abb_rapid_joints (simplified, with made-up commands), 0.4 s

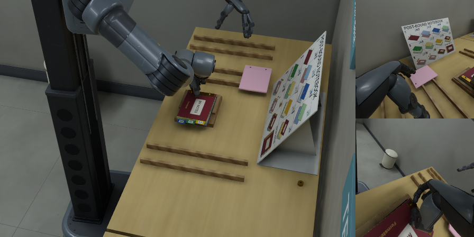R joints 56 37 -101 109 62 -29 -18, 329 56 45, 1 -1 -100, -26 97 -1, 4, tips 16 31 107, 25 58 108, 6 45 64, -13 42 57. L joints -16 67 -8 118 85 -43 6, 435 299 158, -17 -45 -88, -96 27 5, 96, tips 17 12 122, 29 -105 124, 6 -107 125, -18 -107 121. Torso joints 850. Base. Camera 551 -1443 1288, -14 73 -67, 98 17 -2
T_ROB_R: MoveAbsJ [55.9,37.5,-100.8,109.1,61.8,-28.6,-18.0], v10, fine, tool0;
T_ROB_R: g_MoveTo 3.9;
T_ROB_R: Set_thumb [16.2,31.1,106.7];
T_ROB_R: Set_index [25.0,58.2,108.0];
T_ROB_R: Set_middle [5.6,44.6,63.7];
T_ROB_R: Set_ring [-13.4,41.5,57.2];
T_ROB_L: MoveAbsJ [-16.4,66.9,-7.9,117.9,84.6,-42.9,5.9], v10, fine, tool0;
T_ROB_L: g_MoveTo 96.0;
T_ROB_L: Set_thumb [17.2,12.0,121.7];
T_ROB_L: Set_index [29.0,-105.2,123.8];
T_ROB_L: Set_middle [5.6,-106.5,124.8];
T_ROB_L: Set_ring [-18.0,-106.6,120.8];
Set_torso [850.2];
Set_base [0.0,0.0,0.0];

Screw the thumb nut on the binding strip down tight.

T_ROB_R: MoveAbsJ [21.6,36.9,-81.5,112.0,9.2,-44.3,27.8], v400, fine, tool0;
T_ROB_R: g_MoveTo 0.0;
T_ROB_R: Set_thumb [19.2,39.3,103.7];
T_ROB_R: Set_index [24.0,50.2,104.0];
T_ROB_R: Set_middle [5.6,45.4,62.9];
T_ROB_R: Set_ring [-13.4,42.5,56.2];
T_ROB_L: MoveAbsJ [-16.5,66.9,-7.7,117.8,84.8,-43.0,5.7], v10, fine, tool0;
T_ROB_L: Set_thumb [17.0,12.7,122.0];
T_ROB_L: Set_index [28.5,-104.9,123.9];
T_ROB_L: Set_middle [5.6,-107.3,124.3];
T_ROB_L: Set_ring [-18.0,-105.7,121.3];
Set_base [0.2,0.0,0.0];
